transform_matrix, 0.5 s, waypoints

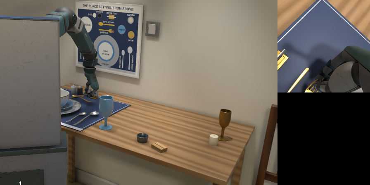R 669 -280 65, 46 39 -80, -60 -53 -60, 0, tips 15 40 124, 21 52 125, 5 53 124. Base. Camera -966 -99 583, 92 -27 -29, -27 -96 6
matrix: 0.660 -0.597 0.457 0.669 -0.752 -0.533 0.389 -0.280 0.012 -0.600 -0.800 0.065; gripper: 0.000; thumb: 0.015 0.040 0.124; index: 0.021 0.052 0.125; middle: 0.005 0.053 0.124
base: 0.000 0.000 0.000

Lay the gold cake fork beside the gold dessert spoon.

matrix: 0.660 -0.597 0.457 0.668 -0.751 -0.534 0.388 -0.280 0.012 -0.599 -0.801 0.050; thumb: 0.018 0.058 0.117; index: 0.020 0.042 0.120; middle: 0.004 0.049 0.122
